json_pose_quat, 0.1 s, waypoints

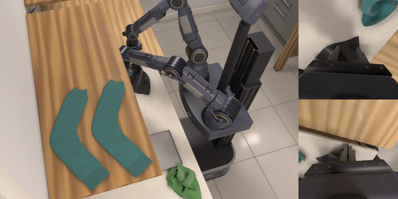R 393 -373 57, 0 0 -100, -94 -35 0, 3. L 478 -239 47, 0 0 -100, 32 -95 0, 53. Base. Camera 724 866 1466, -20 -54 -82, -95 30 3
{"right": {"position": [0.393, -0.373, 0.057], "rotation": [0.000, 0.821, -0.571, -0.001], "gripper": 0.003}, "left": {"position": [0.478, -0.239, 0.047], "rotation": [0.001, -0.987, -0.160, 0.001], "gripper": 0.053}, "base": [0.000, 0.000, 0.000]}

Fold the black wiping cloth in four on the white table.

{"right": {"position": [0.393, -0.373, 0.058], "gripper": 0.000}, "left": {"position": [0.478, -0.233, 0.043], "rotation": [0.002, -0.965, -0.263, 0.002], "gripper": 0.075}}
